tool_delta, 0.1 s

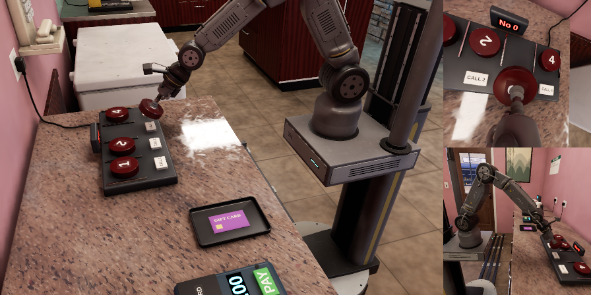R -202 502 957, -62 78 -5, -56 -40 72, 0. Base. Camera 618, 1 56 83, 100 -1 0

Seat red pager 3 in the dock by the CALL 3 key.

R528523536502499499500 B500500500
